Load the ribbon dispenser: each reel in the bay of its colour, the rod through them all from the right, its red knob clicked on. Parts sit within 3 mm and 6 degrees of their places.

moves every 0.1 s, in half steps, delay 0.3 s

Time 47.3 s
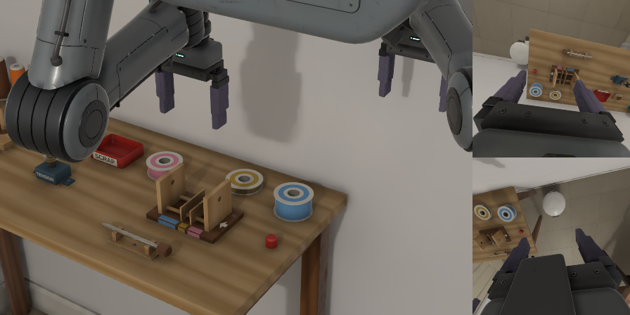C531 R572650541500600500584500445094e574607452 L481652533500600500416500555094e448606450

hold
B500503500
B501511500
B502522500
B502534500
B503543500
B504551500
B504557499
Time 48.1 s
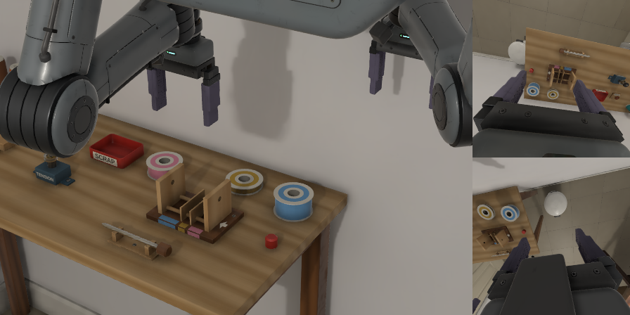C531 R567650545500600500584500445094e570607455 L476652537500600500416500555094e444606453

B504561499
B504563500
B505564500
B505563500
B504559499
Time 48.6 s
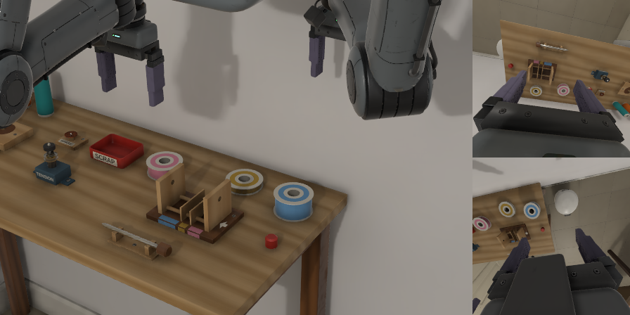C531 R542650564500600500583500445094e547607473 L451652556500600500417500555094e421606470

B504554499
B503547500
B503538500
B502529500
B501519500
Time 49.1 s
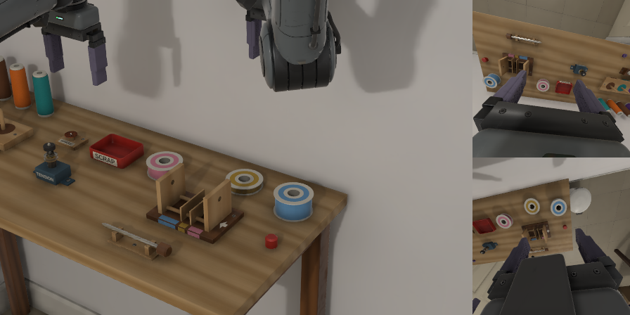C531 R516650584500600500583500445094e520607494 L425652576500600500417500555094e394606491

hold
hold
hold
hold
hold
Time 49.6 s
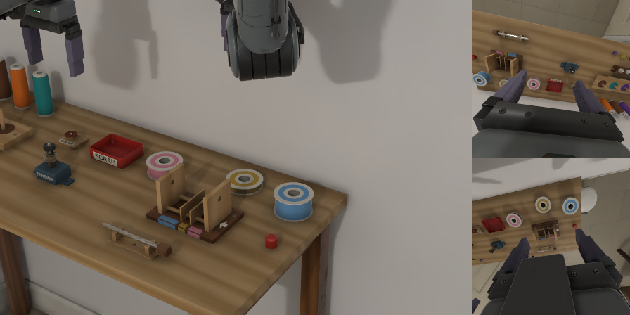C531 R507650591500600500583500445094e508607502 L415652583500600500417500555094e383606500

hold
R502504499501492497500 L504504505504508499500
R505510496503482492500 L510510509508520499500
R510516492508466486500 L518520514512536498500
R513522489511452483500 L525528520518552497500
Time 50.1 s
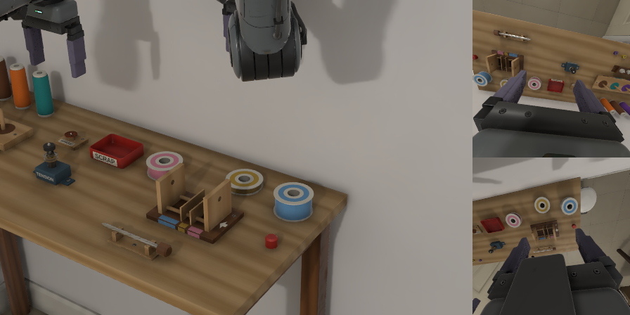C531 R507650591500600500584500445094e509607502 L416652583500600500417500556094e383606500

R517528487509442479500 L533532524525562497500
R517530487510438475500 L533534526526566501500
R517530489509436473500 L535532529529568504500
R517528489506434472500 L534532528531568507500
R517528487504436471500 L534534528530566510500
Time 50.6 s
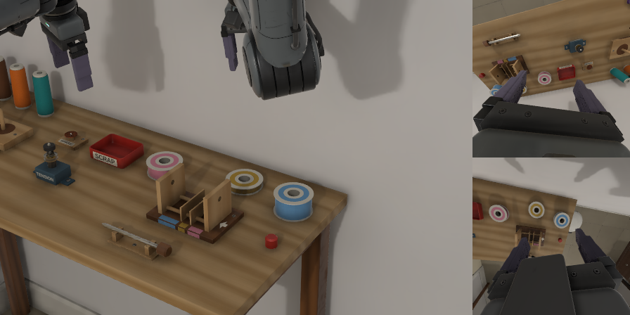C531 R510656589514598511598488484094e514610495 L423659588506599516450489586094e388605495

R515528488503438469500 L532532528531566514500e409494552
R514526492502438467500 L534530528534564515500e405492571
R515526490499438464500 L533532526534564517500e417492579
R513526489496440463500 L532530526536562521500e440494579
R515526488495442464500 L532528526536560522500e462496575
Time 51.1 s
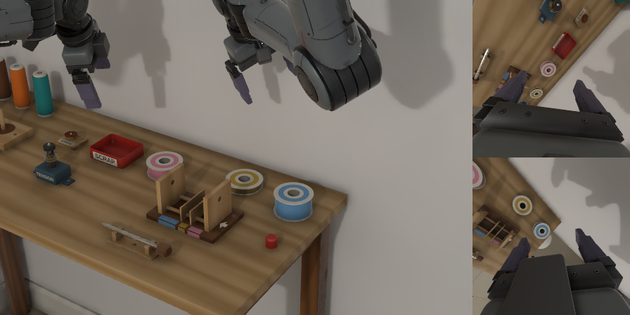C531 R515664585530591530581460542094e532608486 L432668596514592537513461591094e375604501

R513526489494442462500 L531530525536558527500
R511526489493442460500 L531528525537558529500
R512526487492444458500 L531526525539556528500
R509526486491446459500 L530528523539554530500
R509528486490446457500 L531528520540554532500
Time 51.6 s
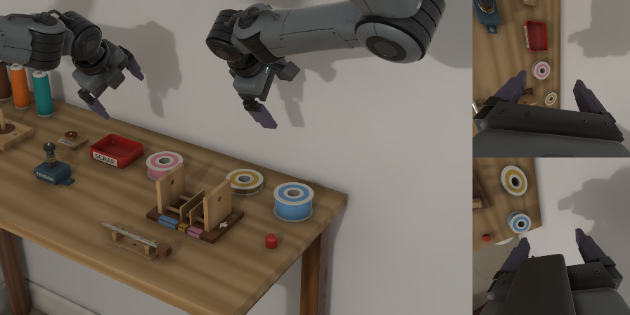C531 R518671582540579547526441577094e553595494 L441677603522579556568446550094e360603523

R510526488491446454500 L532526522540554532500
R510526488490448452500 L530524523541552534500
R509526486488452453500 L529524519540548532500
R508520488491460461500 L522520513531536525500
R505514492496470472500e484506508 L514512509522524517500
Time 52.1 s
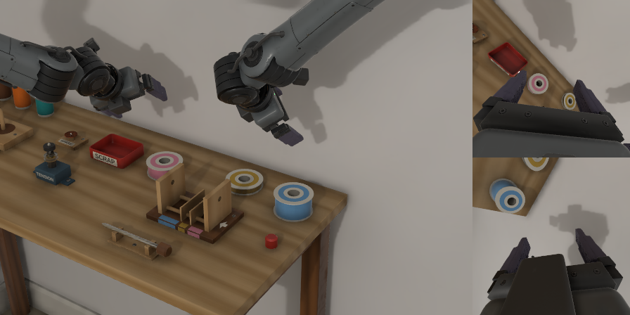C531 R522678579542565563459451577094e557580513 L450684610535563569592464487094e362604537

R503514492495476476500e502536467 L514510508517520515500
R506516489494478474500e504548454 L515512505516520513500
R505514492495472470500e495550455 L511510506515518511500
R507516491495466464500e491546454 L507506508512514510500
R507514491497470469500e491534465 L505504502507508506500
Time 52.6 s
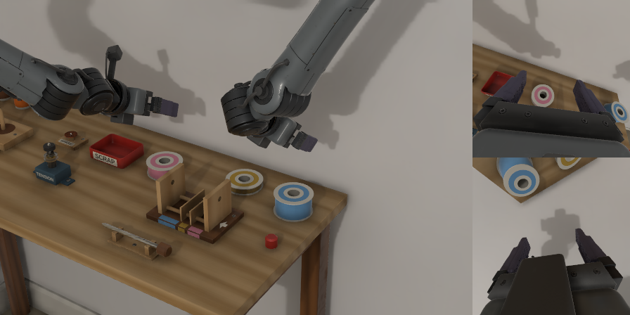C531 R524683577539557573424476560094e551579519 L456689613544553572588491453094e367606545

R504510494497480480500e493520481
R501506497498490490500e497510493 L500500500500500500500
hold
hold
hold
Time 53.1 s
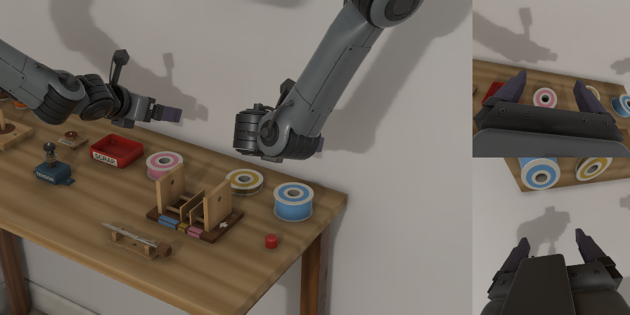C531 R525686575534550579408499540094e549589509 L457690614548550572584500445094e369606548

hold
R498506501e498508501 L500508500e502508495
R498522501e497522499 L500522500e502524495
R500538500e497538499 L500538500e501536497
R500548500e497546497 L500548500e504544499
R500548500e495546498 L502548499e504544500
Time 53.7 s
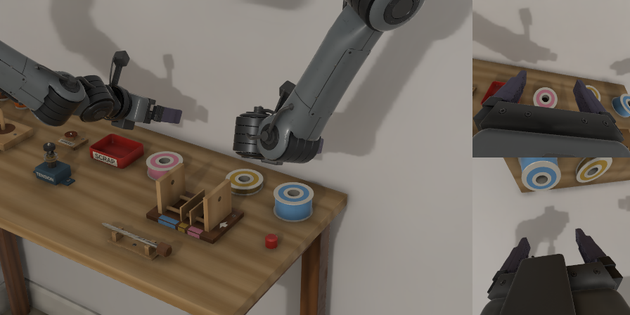C531 R525688575534550580408500540094e549590509 L457692614548550572584500445094e369607547

R499544498e497544499 L502544499e503542501
R500542500e500542500 L500540500e500540500
R500540500e500540500 L498538501e497540499
R500538500e500540500 L498540501e500540500
R500536500e501538502 L500538500e498538501
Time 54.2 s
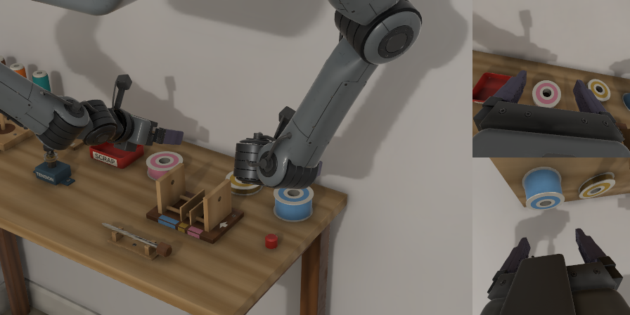C531 R525701575534550580408500540094e548602508 L457704614548550572584500445094e370619547

R502528499e506532504 L502528499e492536501
Re508518503 L500512500e492522501
R500502500
hold
hold
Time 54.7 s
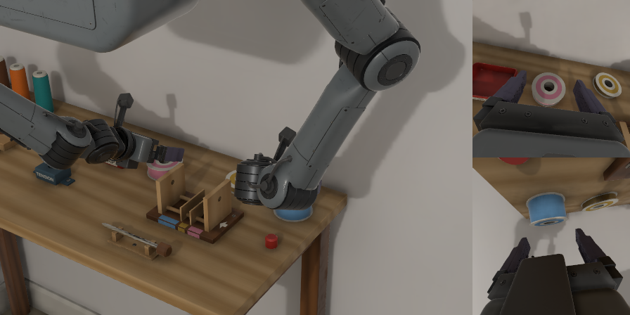C531 R525710575534550579408500540094e549612508 L457714614548550572584500445094e370630547

hold
R501508502 L500506500
R501516502e491516487 L501514502
R501528502e482528477 L503524501
R501540502e474536471 L504530500
R502544506e468540472 L504534505501502502500
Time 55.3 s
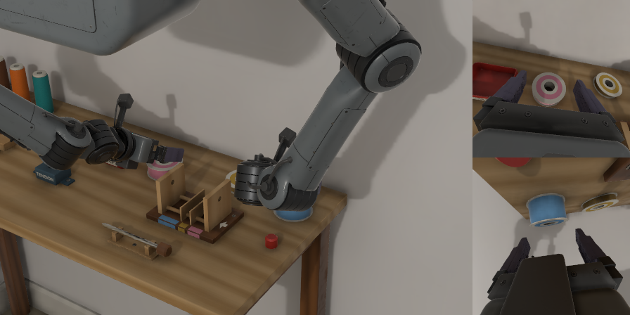C531 R525711575534550579408500540094e549613508 L457714614548550572584500445094e369630547

R503542507e466536472 L505532509
R504534509e469528480 L506526510500500500500
R504524511e474518489 L505518509
R504514509e484512491 L503510507
R502506506500500500482e491510493 L504506505500500500482
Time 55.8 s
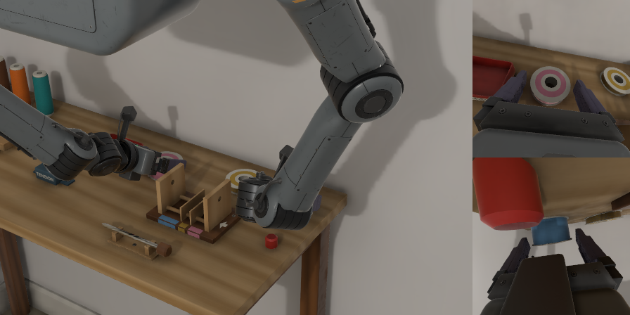C531 R526721576534550579408500540094e542622501 L458722616548550572583501444094e376633547

R501504502e493508494
R501504502e495506493 L501502502
hold
hold
hold
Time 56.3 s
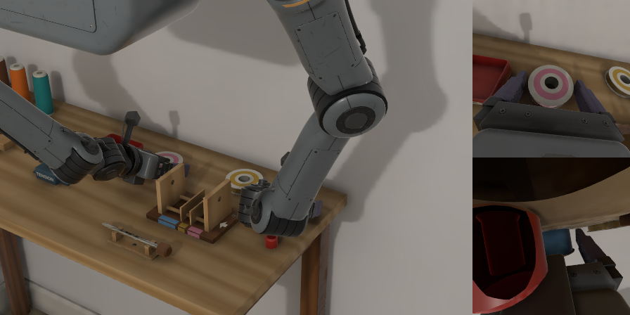C531 R526725578534550579408500540094e537626498 L460725617548550572583500445094e380634548

hold
L500500500500500500495
R500500500500500500493
R500500500500500500504
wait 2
Le499498509
L502500499e500494528
Le501492540
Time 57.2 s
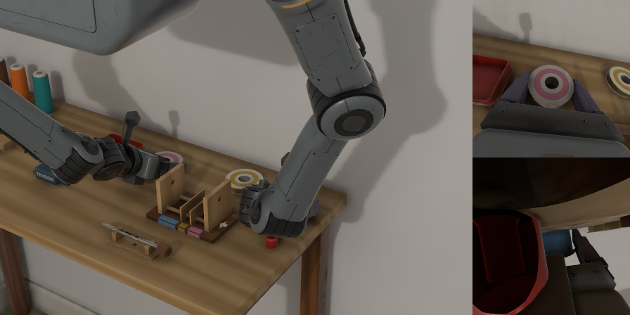C531 R526725579534550579408500540081e537626497 L459725617548550572583500445079e380634548

Le501490542
Le505490541
Le507488540
Le509488539
Le511488539
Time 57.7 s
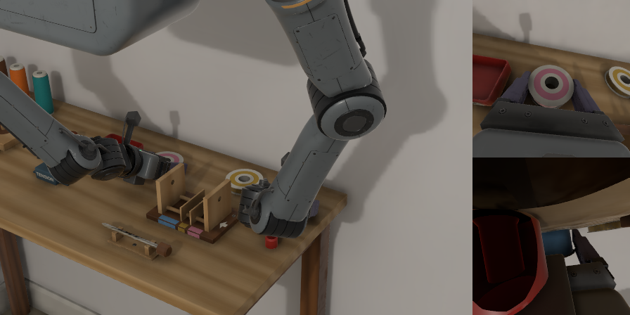C531 R526725579534550579408500540081e537626497 L460725617548550572583500445079e380632555

Le514488535
Le516488535
Le516488537
Le518488536
Le521488533
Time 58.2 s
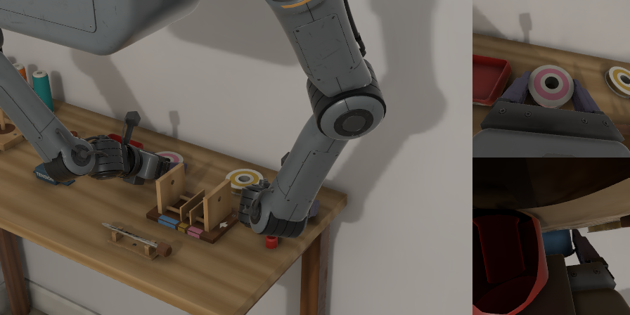C531 R526725579534550579408500540081e537626497 L460725617548550572583500445079e383629566

Le522486530
Le524486529
Le526486529
Le528486528
R500494500 L500496500e518486525
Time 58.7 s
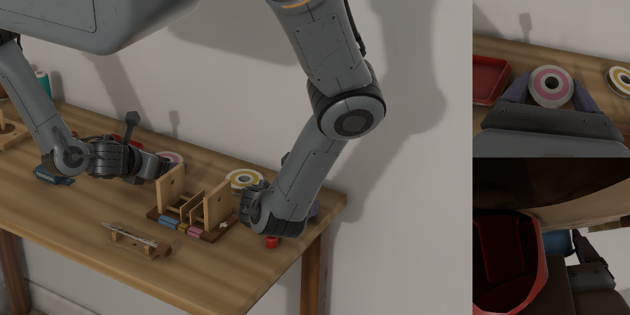C531 R526725579534550579408500540081e537626497 L459725617548550572583500445079e389626575

R502484499 L499484498e500484522
R506476498499504503500e527492487 L502470495493494498500
R507468495496510512500e541488480 L510458492483488496500
R510464488494518524500 L518450485470480494500
R518464485490528536500 L527448477459470492500
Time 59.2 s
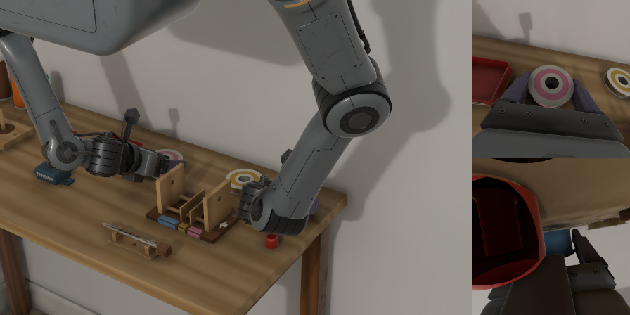C531 R527723578535550579408500540081e539625498 L459723617547550572584500445079e393622583

R521470481487534544500 L535450469451464489500
R522476479488536546500 L536454465446462489500
R517480478488536546500 L534456466447464490500
R516480479487536544500 L532458466451466489500
R516480481486534542500 L530462467453466490500
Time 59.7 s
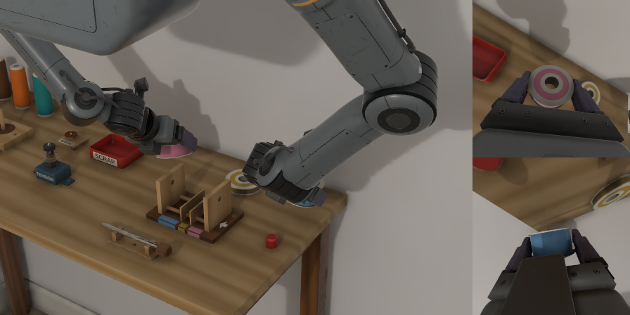C531 R531714574534568565425478562081e554620489 L466709610534572561594478473079e384612592

R516480481487534544500 L527468460451466491500
R518478480486536546500 L526474449447464490500
R519478478485538549500 L521486436444460489500
R517476478485540551500 L520496424442458488500e534544455
R515474477485540551500 L518502414440458489500e531530469
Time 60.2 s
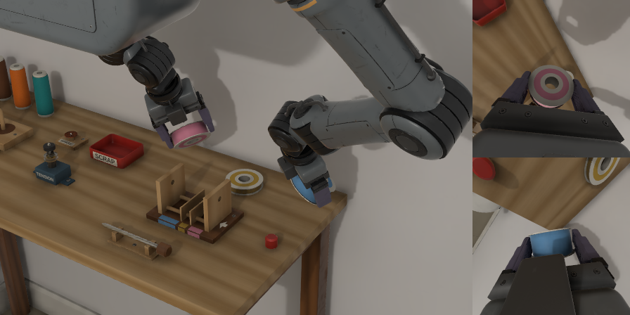C531 R535708569520587546464463586081e560619472 L475698600527591532592466519079e376615585

R513472478483540551500e500498506 L519500411438458490500e524524467
R513472478482540554500e509492513 L521500415443460490500
R516470481484542553500e509494512 L520500424449464490500
R512472482485540551500 L514500441460472492500
R509474486486534546500 L508500460473482496500
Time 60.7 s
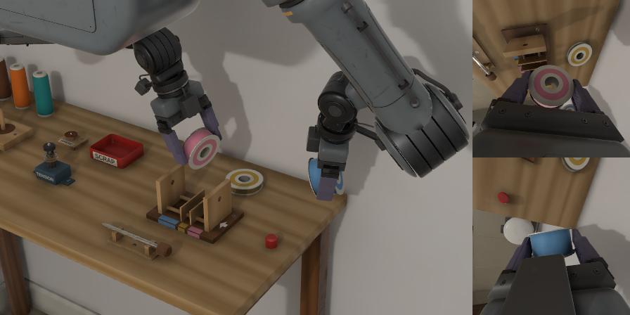C531 R540701562489595531517471594081e557622466 L480696579533594491571482568079e383626573

R507480491490526534500 L505498481484490498500
R507486495493518522500 L503498492
R503494497496508512500e509492501
hold
R500498500 L501500502
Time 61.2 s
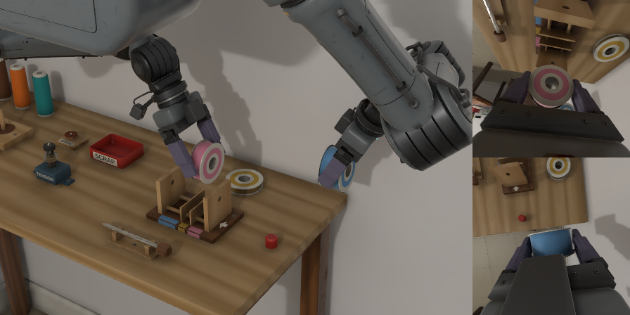C531 R543694558461588528553497585081e559620468 L483696567541587472555500583079e383630566

R498500501500500500500
R500500500
L500502500
L500508500
L502520499
L503532501
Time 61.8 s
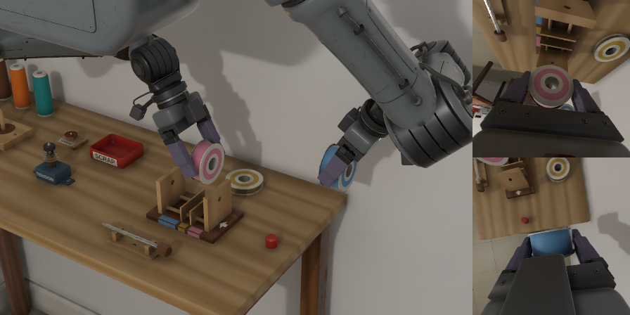C531 R543694557458587527555500584081e560620468 L483696567541587472555500583079e383630566

L501544502
L500550500502500499500
L500550500
L500546500
L501538502
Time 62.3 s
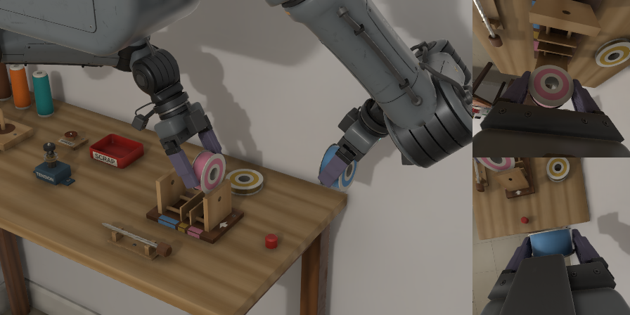C531 R543694557459587527555500584081e560619468 L484703567541587472556500583079e385630565

L500530500
L500522500
L500514500500500500515
L500508500
L500504500
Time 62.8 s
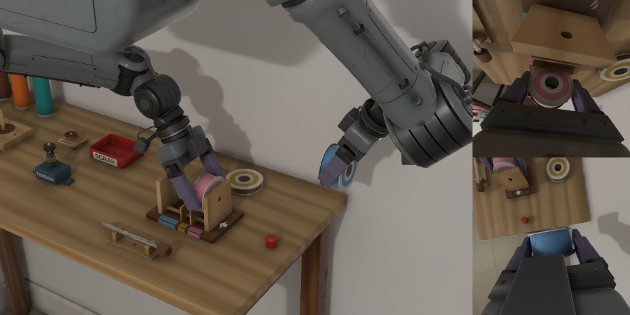C531 R543694557459587527555500584081e560619468 L484715567541587473556500583079e387632563

hold
hold
L500502500
hold
hold
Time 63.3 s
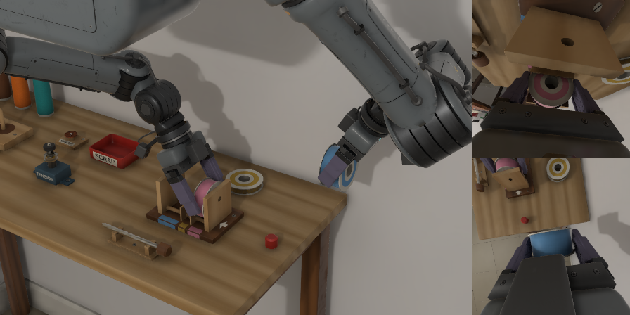C531 R543694557459587527555500584081e560619468 L484717567542587473555500583087e388632563

hold
L500488500
L500476500
L498458501
L499440503
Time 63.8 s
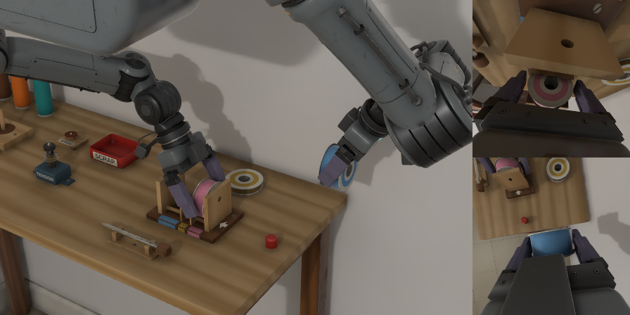C531 R543694557459587527555500584081e560619468 L484717567541587473556500583094e388632563

L503434507506506498500
L508440514515514494500
L512454525524526491500
L517470534534538487500
L521480543541544484500
